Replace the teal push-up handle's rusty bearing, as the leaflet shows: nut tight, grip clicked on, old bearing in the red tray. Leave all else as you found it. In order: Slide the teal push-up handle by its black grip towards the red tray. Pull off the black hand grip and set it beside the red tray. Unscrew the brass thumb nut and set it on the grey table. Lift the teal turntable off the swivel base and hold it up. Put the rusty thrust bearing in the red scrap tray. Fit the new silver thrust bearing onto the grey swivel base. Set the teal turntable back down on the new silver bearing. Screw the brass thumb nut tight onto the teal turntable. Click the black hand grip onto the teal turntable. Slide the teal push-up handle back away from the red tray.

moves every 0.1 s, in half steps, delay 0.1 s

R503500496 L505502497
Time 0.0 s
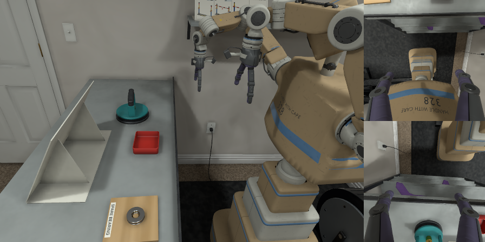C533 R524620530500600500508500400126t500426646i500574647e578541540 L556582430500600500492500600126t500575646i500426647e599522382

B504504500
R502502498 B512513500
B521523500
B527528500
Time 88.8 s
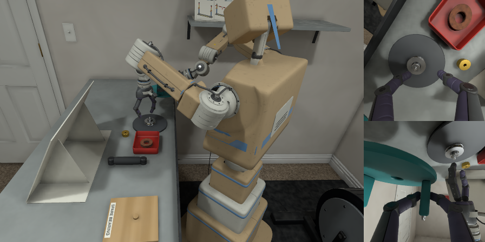C533 R476623513414550505494500400011t500487645i500514646e565562552 L458644486500600501435500424054t500535646i500465646e469560435

R481526418506484499500 L434510431498406500500t500497500i500503500e471498455
R479532403506480499500 L432518430498404500500t500494499i500509499e473504455
R480532398504478499500 L439522437500414500500t500499500i500501500
R480532399504480499500e458516447 L450524447500426500500t500501500i500499500
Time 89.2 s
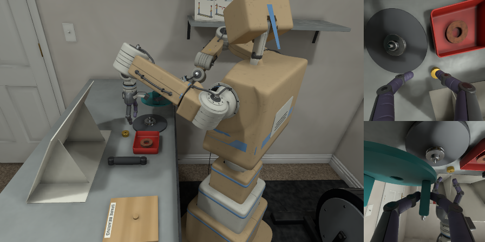C533 R470629493414551495508503400011t500487645i500514646e554567541 L443646471500600500502500400043t500530645i500471646e460562422

R481526414504482501500e465512452 L467518464500448502500t500502501
R487524429504484501500e472512459 L481512477500468502500
R494518450504488501500e482506471 L494506489498484502500
R497512469e493498481
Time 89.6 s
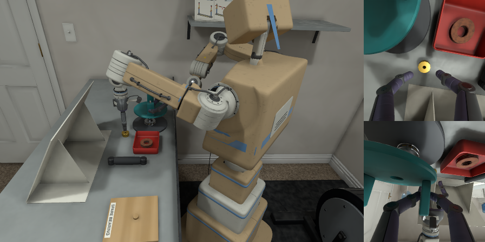C533 R467634478415552487518505402011t500487645i500514646e548571534 L437649466500600500529500404047t500532646i500469646e458565418

R500506488 L504500501500500500500
L504502501
R502500500
hold
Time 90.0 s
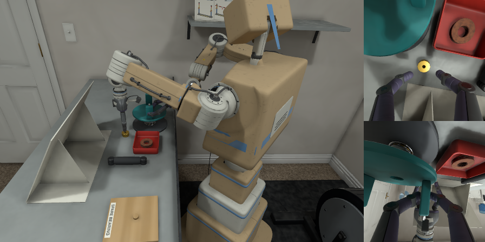C533 R466635475415552486519506402011t500487645i500514646e546572531 L437649466500600500530500405047t500532646i500469646e458565418

hold
R504500501t500531481i500455467
L504500501
L506500503
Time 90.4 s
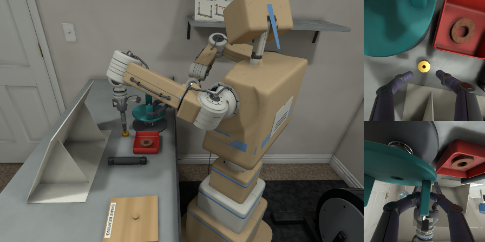C533 R466635475416552486519506402011t500487645i500514646e546572531 L437649466500600500530500404047t500532646i500468646e458565418

L506500503
hold
hold
R502506502
R502514502502498500500
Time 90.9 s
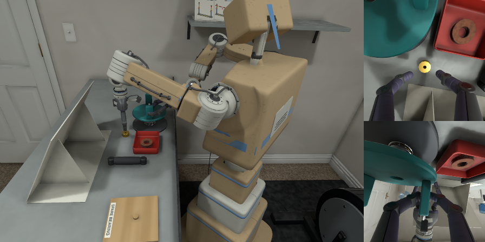C533 R466635475415552486519506402011t500487645i500514646e546572531 L437649466500600500530500404047t500532646i500468646e458565419

R503524505
R503530505502500502500
R502532502
R502534500
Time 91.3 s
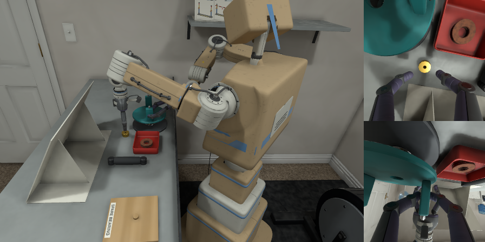C533 R466639476415551486520506402011t500487645i500514646e546574531 L437649466500600500530500404047t500532646i500468646e458565419

R504532501
R504528501502500500500
R504522501
R504516501
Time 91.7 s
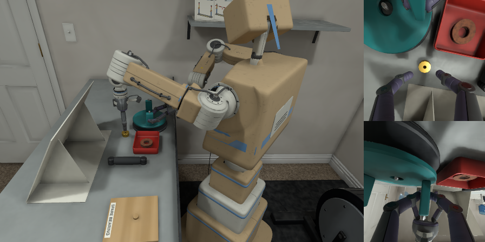C533 R466646476415551486520506402011t500487645i500514646e545580531 L437649466500600500530500404047t500532646i500468646e458565418

R502510500
hold
hold
hold
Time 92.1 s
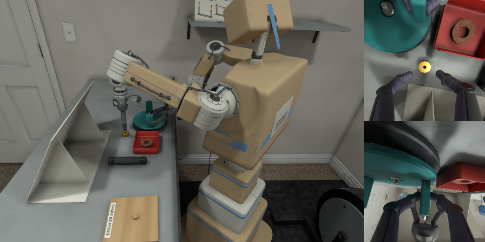C533 R466648476415551486520507402011t500487645i500514646e545581531 L437648466500600500530500404047t500532646i500468646e458565419

Rt500517492i500474487 L504508499
Rt500499500i500499500 L504514499
R502500502t500498500i500502500 L505524497
Rt500496500i500503500 L505532497
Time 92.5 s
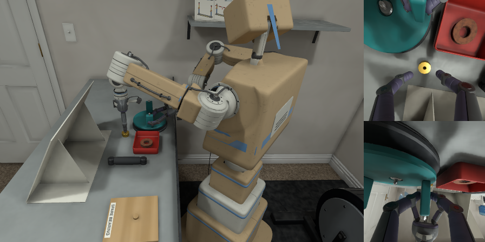C533 R466648476415551486520507402014t500485645i500516647e545581530 L437650466500600500530500404047t500532646i500468646e458566419

R502502500t500490500i500510500 L505540497
Rt500488501i500511500 L504538499t500494500i500505501
Rt500492501i500507500 L504532499t500498500i500502500
R504500501 L502522498t500493498i500510498
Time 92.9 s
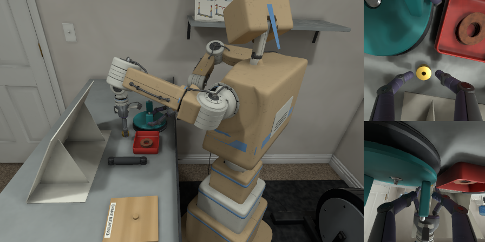C533 R466648476415551487520507402034t500474646i500525647e545580531 L438658466500600500530500404043t500530646i500470647e457570419

R510498502e501486504 Lt500495500i500505500
R517496505e505480507 L504504501
R531490509 Lt500497501i500497501
R544484513 Lt500497499i500505499
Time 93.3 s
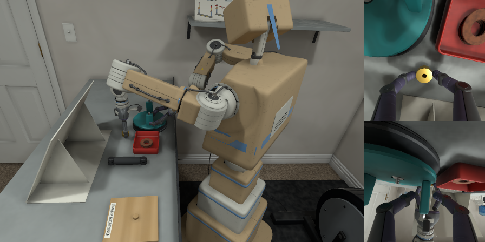C533 R468647477415551487520507402036t500473646i500526647e545579531 L438660466500600500530500404033t500525646i500475647e456572419

R553476521498500500500 Lt500492497i500514496
R561472526498502498500t500494500i500506500 Lt500487495i500523492
R565466539499504492500t500488500i500512500e531446535 Lt500486495
R567462551500508488500e538428530 Lt500485495i500522492
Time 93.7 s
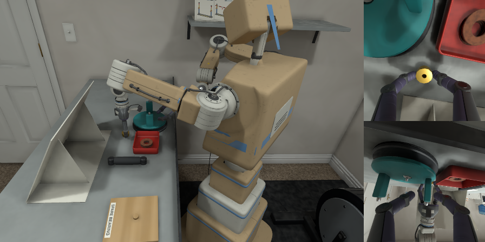C533 R480641481416552487519506402042t500470646i500529647e549575538 L438660466500600500530500404029t500523645i500477646e456572419

R564460565499512482500t500494500e548420532
R565460575498516477500e559416534
R561460575496516475500e566418531
R554466567498514477500e568430529
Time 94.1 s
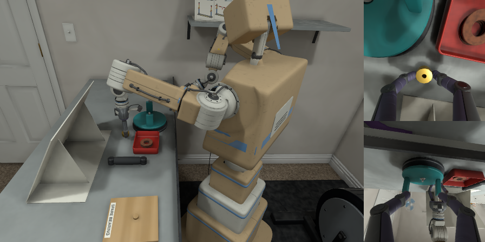C533 R494632497424564493510501401059t500462646i500538647e561557546 L438660466500600500530500404029t500523645i500477646e456572419

R540474551499512484500
R527484533500508488500
R514492516
hold
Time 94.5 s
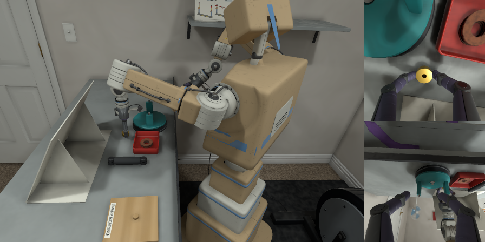C533 R500628504429570497505500400059t500462646i500538647e568551549 L438660466500600500530500404029t500523645i500477646e456572419

hold
L502500498
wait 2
L502500498
R500504498
hold
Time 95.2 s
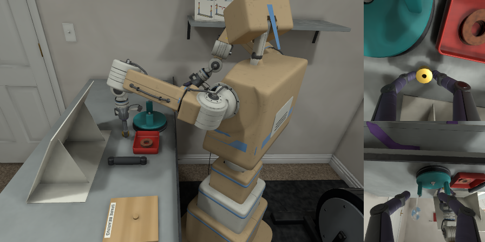C533 R500628505429571497505500400059t500462646i500538647e569551549 L438660466500600500530500404029t500523645i500477646e456572419

L502500498
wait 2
L502496498
L502488498
L504476501500502500500
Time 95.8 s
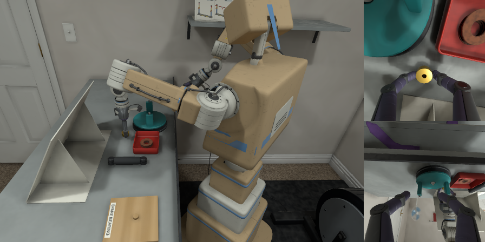C533 R500628505429571497505500400059t500462646i500538647e569551549 L437659466500600500530500404029t500523645i500477646e456571418

L508464503500504500500
L515450510500514500500
L521434518500526500500
L532422529500542500500e536434530
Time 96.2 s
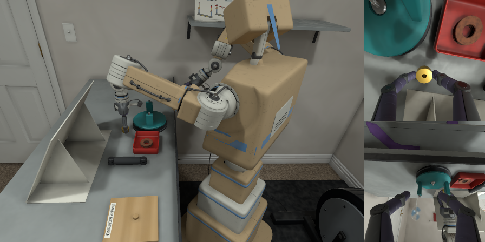C533 R500628505429571497505500400059t500462646i500538647e569551549 L439650467500600500523500403029t500523645i500477646e458565419

L542418541500554500500e550424541
L549420550500564502500e559430548
L556428556500572502500e562444553
L559444558500580500500e564458557
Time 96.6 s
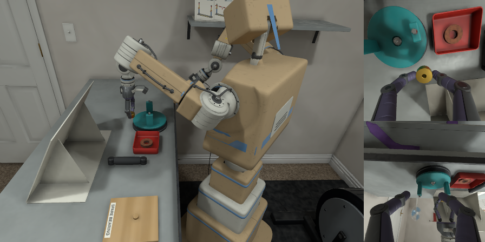C533 R500628505429571497505500400059t500462646i500538647e569551549 L446636475500600500489500401029t500523645i500477646e465554425

L561462561500584500500e563472559
L558494556500578500500
L551522549500566500500
L535542534500548498500
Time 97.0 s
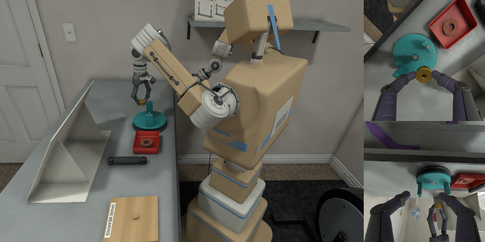C533 R500628505429571497505500400059t500462646i500538647e569551549 L458627488499600500437500422029t500523645i500477646e477549435

L521550520500530500500
L511544506500514500500
L506534499
L503518496502500500500
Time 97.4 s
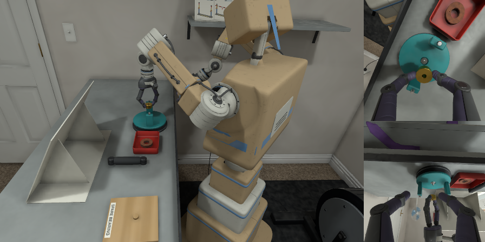C533 R500628505429571497505500400059t500462646i500538647e569551549 L463636493500600499420499440029t500523645i500477646e479554440

L503508496
hold
R502502498
hold
hold
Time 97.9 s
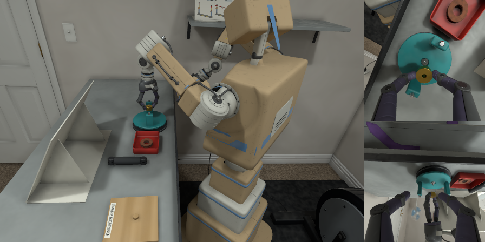C533 R500628505429571497505500400059t500462646i500538647e569551549 L463638493500600500420500440029t500523645i500477646e478555440

L501502496
L499502494
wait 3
L505508497
L505516493
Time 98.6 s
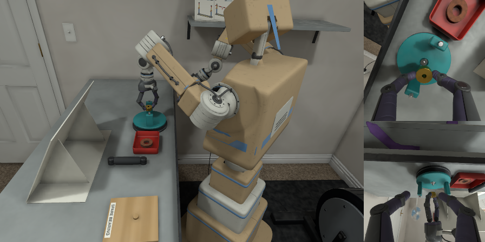C533 R500628505429571497505500400059t500462646i500538647e569551549 L462639493500600500420500440029t500523645i500477646e477555440

L506526491
L506532491
L508536491
L505532495
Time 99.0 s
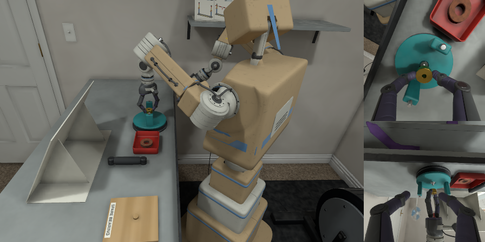C533 R500628505429571497505500400059t500462646i500538647e569551549 L463643492500600500420500440029t500523645i500477646e475557439

L503526496
L503520496
L503514496
L503510496
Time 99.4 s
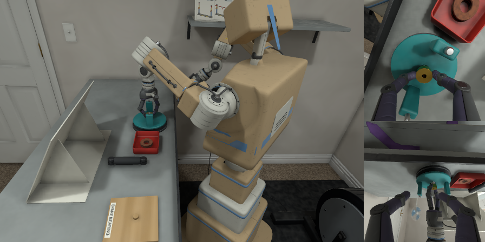C533 R500628505429571497505500400059t500462646i500538647e569551549 L464649491500600500420500440029t500523645i500477646e474560440

hold
hold
L501502496500548500500t500482493i500527489
L501502496500598500500t500472487i500540479e507492505
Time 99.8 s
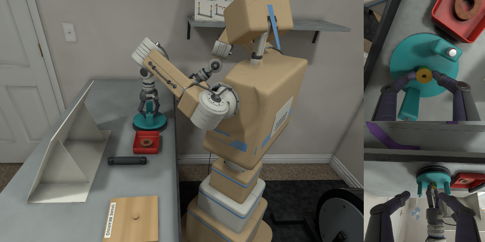C533 R500628505429571497505500400059t500462646i500538647e569551549 L464650492500600500418500443029t500523645i500477646e474560440

L500502498500620500500t500468484i500545473e505496505
L500502498500620500500i500545473e505498505
L500502498500622500500i500545474e507496505
L502502498500624500500t500469485i500544474e506496503
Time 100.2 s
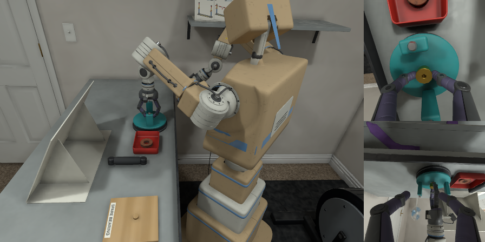C533 R500628505429571497505500400059t500462646i500538647e569551549 L464650492500600500401500512028t500522645i500477646e474560440

L502502498500624500500e506496503
L502502498500622500500e506496503
L502502498500624500500e506496503
L504502499502624500500
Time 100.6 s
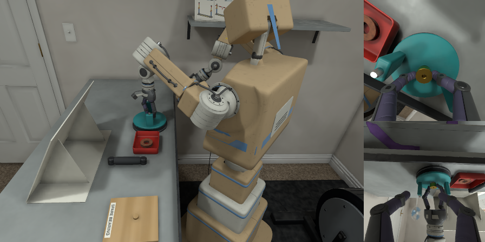C533 R500628505429571497505500400059t500462646i500538647e569551549 L464650492500600500445501584028t500522645i500477646e475560440

L505502497502624500500e504492501
L505502497500622500500e504498503
L505502497500622500500t500470485i500543475e504498503
L505502497500624500500e504498503
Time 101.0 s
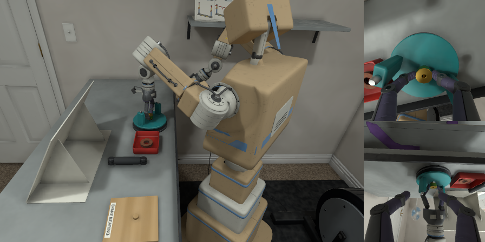C533 R500628505429571497505500400059t500462646i500538647e569551549 L464650492500600500529500596028t500522645i500477646e475560440

L505502495500622500500
L505502495500624500500e506490501
L503502494500624500500
L503502494500612500500
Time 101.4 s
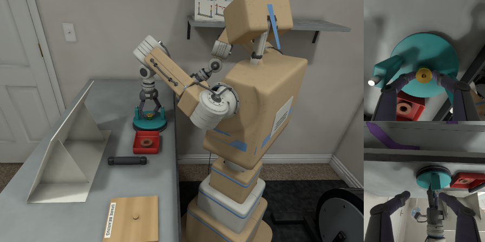C533 R500628505429571497505500400059t500462646i500538647e569551549 L464650492500600500596500529028t500521645i500477646e475558440

L503502494500576500500i500545474
L503502494500532500500
hold
hold
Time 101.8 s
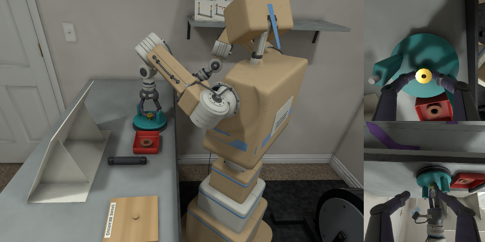C533 R500628505429571497505500400059t500462646i500538647e569551549 L464650492500600500599500484028t500521645i500477646e477556441

Lt500477490i500536483
L503500496500490500500t500492497i500513496
L503502496500450500500t500501500i500499500
L503504496500406500500t500503500i500498500
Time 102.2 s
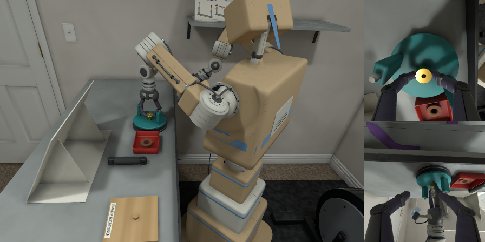C533 R500628505429571497505500400059t500462646i500538647e569551549 L464650492500600500599500489029t500522645i500476646e477557441

L501504496500380500500t500505500i500496500
L500502498500376500500t500503500i500499500
L500502500500376500500t500503500i500498500
L500502500500378500500t500503501
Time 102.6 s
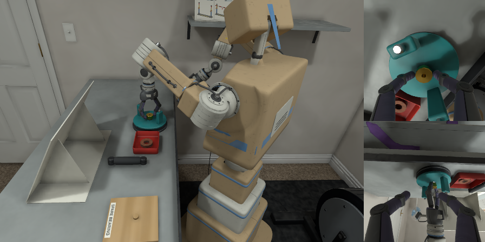C533 R500628505429571497505500400059t500462646i500538647e569551549 L464650492500600500568500573038t500527645i500472646e473562440

L500502498500378500500i500498500
L501502496500378502500e498510502
L501502496500378502500t500501500e502502502
L500502498500378500500e506494503
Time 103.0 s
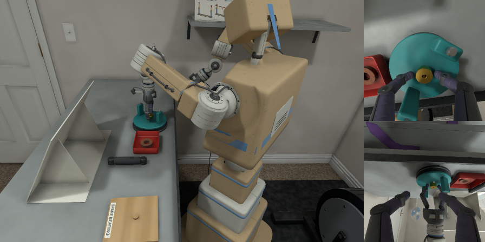C533 R500628505429571497505500400059t500462646i500538647e569551549 L464650492500600500498500600042t500529646i500471646e472565440

L500502498500376500500
L501500496500378500500e506492503
L501502494500376500500e504490501
L501500496500376500500
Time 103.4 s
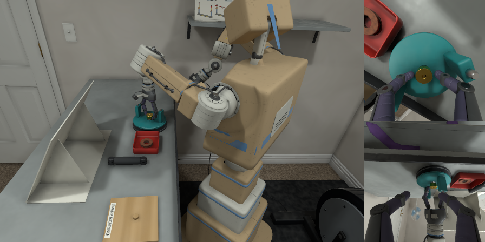C533 R500628505429571497505500400059t500462646i500538647e569551549 L463650492500600500423500563042t500530646i500471646e472566440

L503502496500376500500e504498503
L501502494500378500500e504492501
L503502494500376500500e504490501
L501502494500376500500e504492501
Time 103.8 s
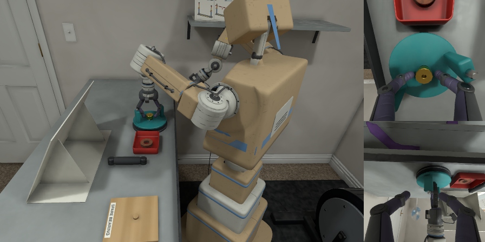C533 R500628505429571497505500400059t500462646i500538647e569551549 L464650492500600500402500481042t500530646i500471646e472566440

L501502494500378500500e502496500
L503502496500376500500e502496500
L505502497500376500500e504492501
L505502497500378500500t500496500i500505500
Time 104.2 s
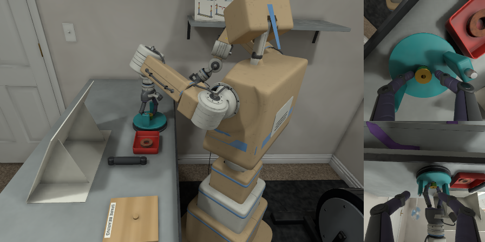C533 R500628505429571497505500400059t500462646i500538647e569551549 L464650491500600500451500413042t500530646i500471646e471566440

L505502497500376500500e504494501
L502502498502386500500t500496500
L502500498500424500500t500496500i500499500
L501502496500470500500t500496500i500499500
